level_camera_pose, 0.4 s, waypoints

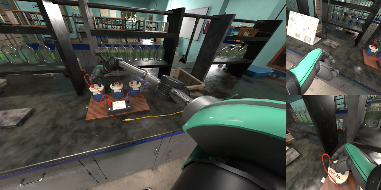R -318 303 559, -61 71 -35, -50 -1 87, 1, tips 15 36 124, 16 59 125, 7 44 64, -10 43 57, -22 42 51. L -484 257 17, 41 70 58, 82 0 -57, 16, tips 15 -25 124, 15 -69 126, 6 -44 74, -10 -40 66, -22 -39 60. Base. Head -41 33. Camera 479, 3 59 80, 100 -5 0
R421576390439571465450499587001t500500500i500500500m500500500r500500500l500500500 L379564254541570558582500443016t500500500i500500500m500500500r500500500l500500500 B500500500 E500500

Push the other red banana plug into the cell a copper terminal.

R421578390439571465450499587000t501506499i501493498l500500499 Lt500501500i501501500l500500499
